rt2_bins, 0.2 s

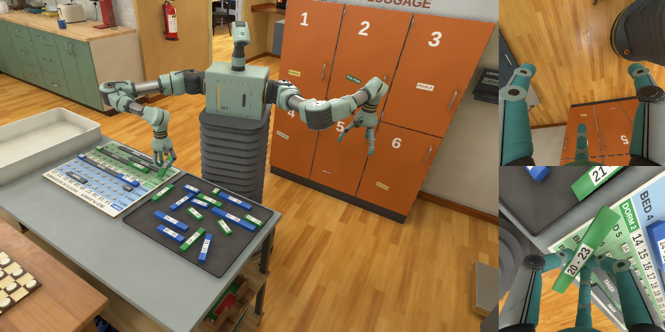R 329 -267 74, 1 0 -100, 12 -99 0, 17, tips 0 -23 147, 6 11 142, -7 11 142. L 182 581 256, 0 0 -100, 0 -100 0, 142, tips 0 82 147, 71 -41 147, -71 -41 147. Base. Camera 1433 314 904, -82 -13 -56, -20 98 6

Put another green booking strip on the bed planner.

0 123 93 128 129 128 78 252 128 128 128 128 128 128 128 128 128 128 128 128 128 128 128 0 128 128 128 128 128 128 128 128 128 128 128 128
